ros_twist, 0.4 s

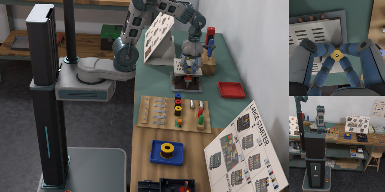R 549 25 124, -1 0 -100, -81 -59 1, 22, tips 0 -20 157, 21 0 157, 0 21 158, -21 0 157. Base. Camera 216 -1570 1017, 6 83 -55, 100 -3 6

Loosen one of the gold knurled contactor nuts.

twist: {linear: {x: 0.000, y: 0.000, z: 0.000}, angular: {x: 0.00, y: 0.00, z: 0.74}}
gripper: {position: 0.007}
thumb: {thumb_x: 0.000, thumb_y: 0.004, thumb_z: -0.001}
index: {index_x: -0.004, index_y: 0.000, index_z: -0.002}
middle: {middle_x: 0.000, middle_y: -0.005, middle_z: -0.003}
ring: {ring_x: 0.007, ring_y: 0.000, ring_z: -0.004}
cmd_vel: {linear: {x: 0.000, y: 0.000}, angular: {z: 0.000}}
